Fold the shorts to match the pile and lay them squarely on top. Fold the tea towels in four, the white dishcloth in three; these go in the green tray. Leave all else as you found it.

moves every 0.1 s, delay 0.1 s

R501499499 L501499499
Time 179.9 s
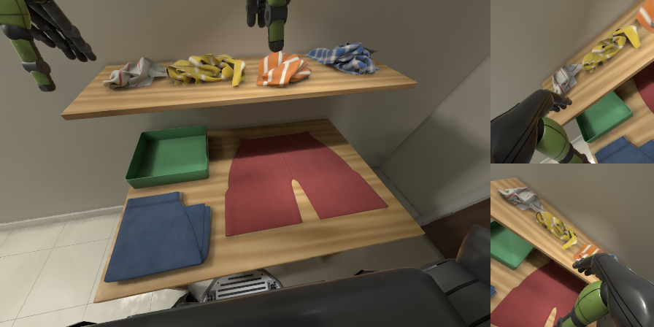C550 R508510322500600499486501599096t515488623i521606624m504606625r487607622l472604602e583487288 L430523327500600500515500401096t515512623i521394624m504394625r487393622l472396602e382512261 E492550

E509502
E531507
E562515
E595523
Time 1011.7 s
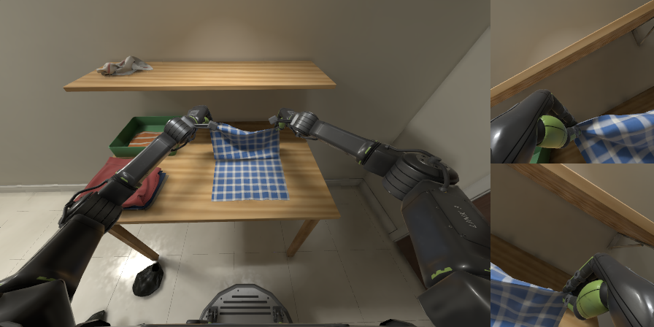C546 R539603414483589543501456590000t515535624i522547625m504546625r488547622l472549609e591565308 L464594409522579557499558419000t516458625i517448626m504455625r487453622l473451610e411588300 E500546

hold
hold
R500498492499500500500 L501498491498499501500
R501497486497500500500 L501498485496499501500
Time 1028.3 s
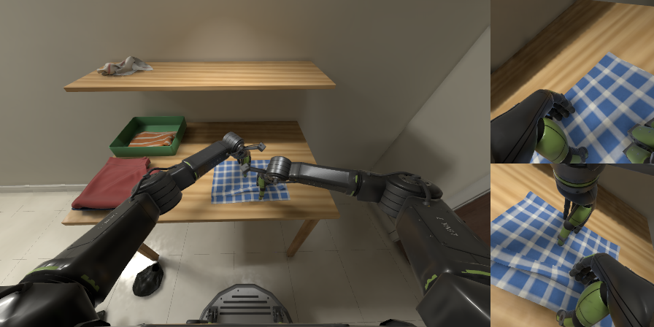C546 R518642355487597481501519598060t515509624i521585625m504584625r488585622l472587609e592577305 L502643387508598480482481403060t515491624i521416625m504416625r487415622l472413609e447583312 E500546

hold
R499500499
Lm500496501
hold
R500500499
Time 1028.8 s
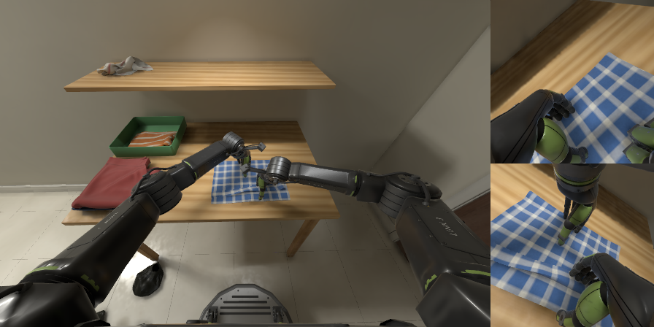C546 R518643355487597481501519598060t515509624i521585625m504584625r488585622l472587609e591577305 L502643387509598480482482403060t515491624i521416625m504416626r487415622l472413609e447583312 E500546

L500502497
R500500499
L499502498
hold
Lm500496500
hold
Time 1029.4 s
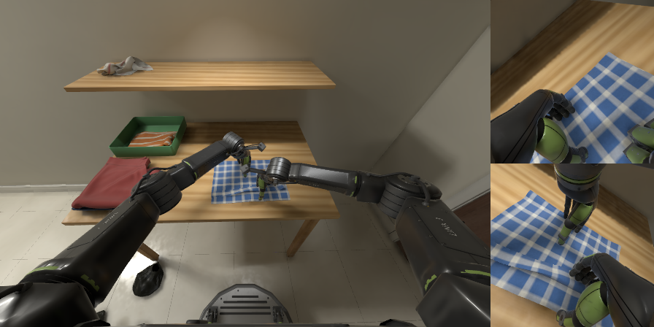C546 R518643354487597481501519598060t515509624i521585625m504584625r488585622l472587609e591577305 L502643386508598480482481403061t515491624i521416625m504416625r487415622l472413609e447583312 E500546

hold
Lm500495501
hold
R499501500
R499502500
hold
R500500499
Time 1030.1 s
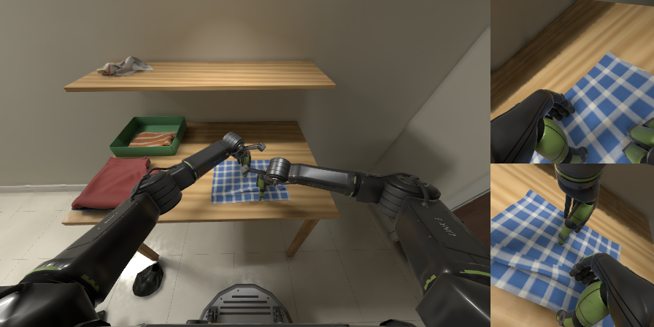C546 R518644355487597482501519598060t515509624i521585625m504584625r488585622l472587609e591578305 L502643386508598480482481403061t515491624i521416625m504416625r487415622l472413609e447583312 E500546

hold
R500500499
R499500499m499501500 Lm499495502
hold
hold
R500500499
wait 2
R500500498 L499502498m500495501
R500500496
R500500493
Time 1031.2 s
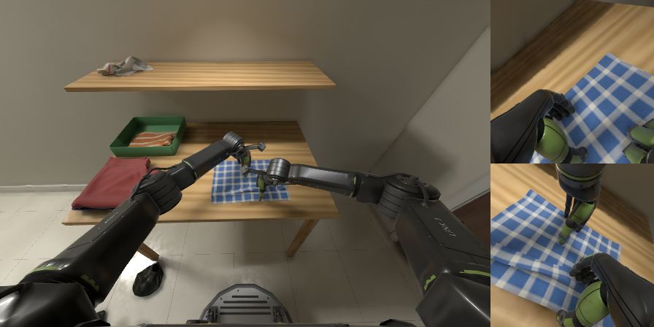C546 R518644354487597482501518598060t515509624i521585625m504585625r488585622l472587609e591578305 L502643387509598480482481403061t515491624i521416625m504416626r487415622l472413609e447583312 E500546

R500500492
R499500493
R499500493m500499500
R500500493
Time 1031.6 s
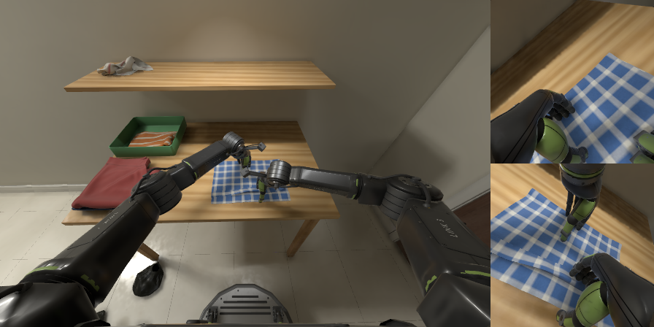C546 R518644352487598482501518598061t515509624i521585625m504586625r488585622l472587609e592578304 L502643386509598480482481403061t515491624i521416625m504416626r487415622l472413609e447583312 E500546

R500500492
R500499492m501499500 Lm500495500
R500499493m501498500
R499500493
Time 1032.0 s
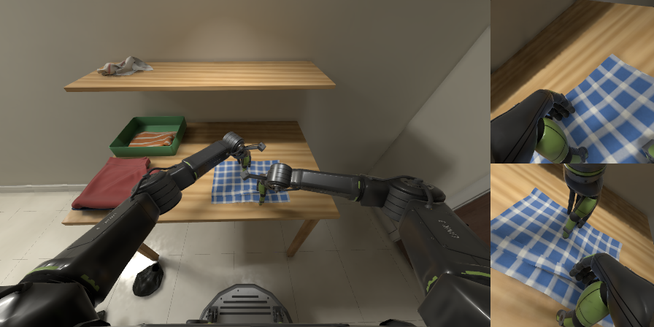C546 R518644349487598482501518598060t515509624i521585625m504585625r488585622l472587609e594578303 L502643386509598480482481403061t515491624i521416625m504415625r487415622l472413609e447583312 E500546

R499500493r499500499
R499499493
R499499493
R500499493m499500500r500499500
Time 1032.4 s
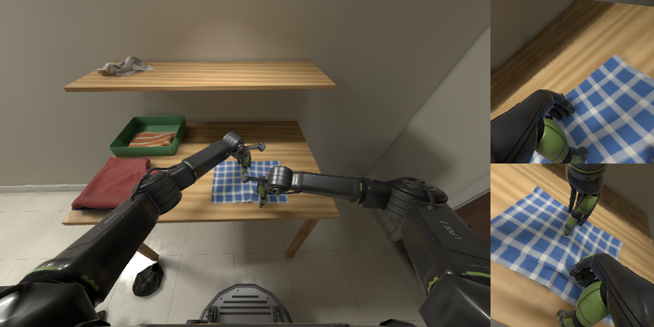C546 R518644346487597482501519598060t515509624i521585625m505584625r487586621l472587609e594579303 L502643386509597479482481403061t515491624i521416625m504415625r487415622l472413609e447583312 E500546

R500499493 L499502498
R500500493 Lm501495501
R500499493
R499499493
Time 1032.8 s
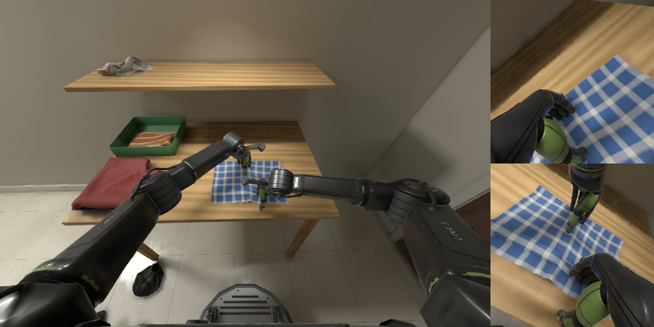C546 R518644343487597482501519598060t515509624i521585625m504584625r487585621l472587609e595579302 L502643386509598480482481403061t515491624i521416625m504415625r487415622l472413609e447583312 E500546

R499499493
R500499495 Lm500496502
R500499497
hold
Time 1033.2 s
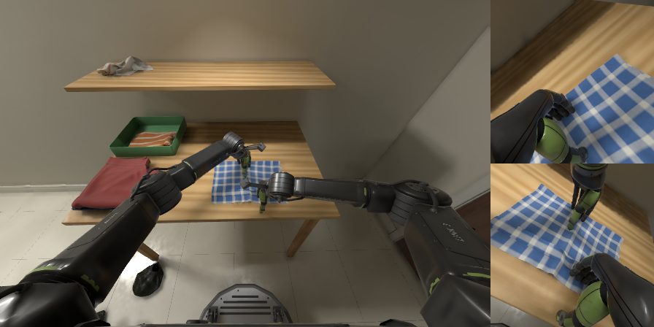C546 R518644341487597482501519598060t515509624i521585625m504584625r487585621l472587609e596579302 L502643386508598480482481403061t515491624i521416625m505415625r487415622l472413609e447583312 E500546

hold
R499493500 Lm499496501
R499488501
R500490504500500499500
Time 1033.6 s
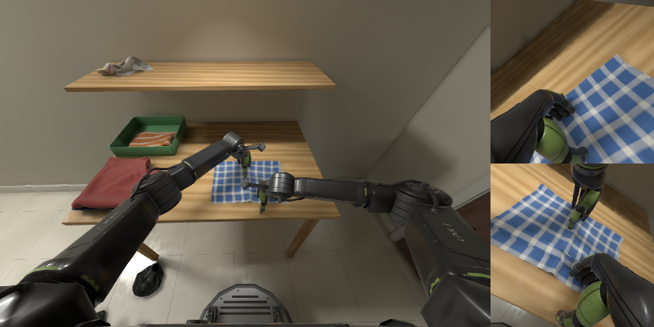C546 R517642341487597482501519598060t515509624i521585625m504584625r487585621l472587609e596578302 L502643387509598480482481403061t515491624i521416625m504415626r487415622l472413609e447583312 E500546

R499495507499500498500 L499502498
R498498512500499498500
R499499518500499497500 Lm500496501
R499499520500500497500
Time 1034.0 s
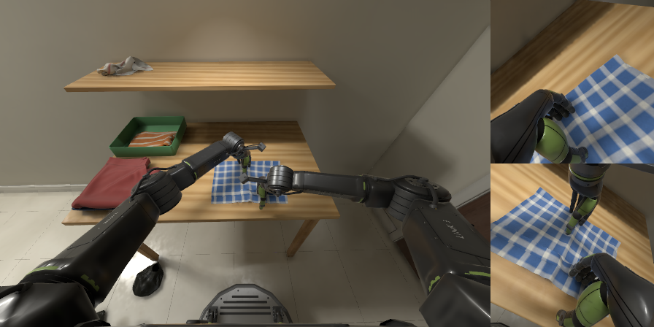C546 R518640345490598481501519598060t515509624i521585625m504584625r487585621l472587609e593577305 L502643386509598480482481403061t515491624i521416625m504415626r487415622l472413609e447583312 E500546

R498499519500500498500
R499500514500499498500
R500501509501499498500
R500505503
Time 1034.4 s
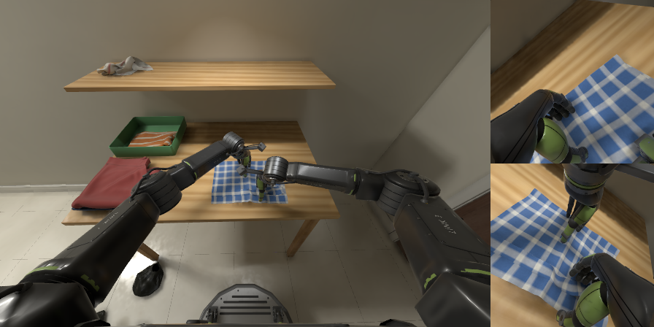C546 R518641353494598480500520598060t515509624i521585625m504584625r487585621l472587609e590576307 L503643386509598480482481403061t515491624i521416625m504415626r487415622l472413609e447583312 E500546

R499509500
hold
R500501499
hold
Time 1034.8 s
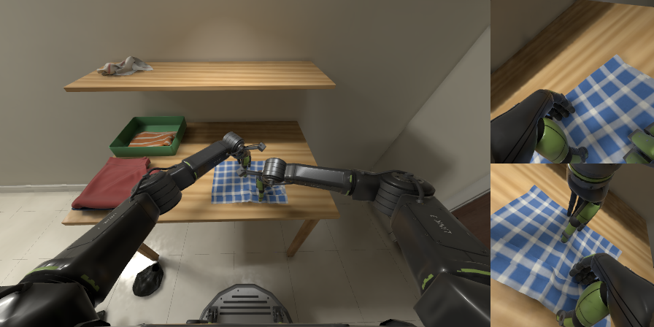C546 R517644353494598481500519598060t515509624i521585625m504584625r487585621l472587609e589577307 L502643386509598480482481403061t515491624i521416625m504415626r487415622l472413609e447583312 E500546

Lm501496500
hold
R499501499
Lm500496501
hold
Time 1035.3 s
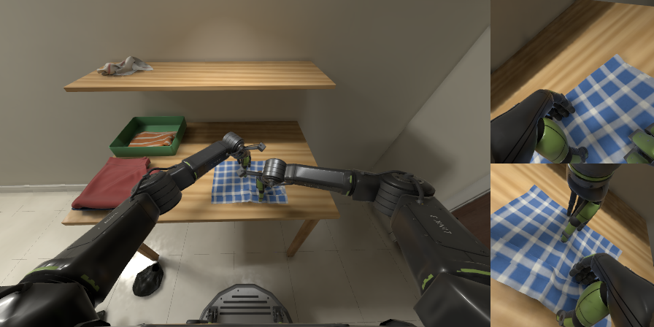C546 R517644353494598481500519598060t515509624i521585625m504584625r487585621l472587609e589577306 L502643386509598480482481403061t515491624i521416625m504415625r487415622l472413609e447583312 E500546

R500499500
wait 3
R500499496
R500499493
R500500493
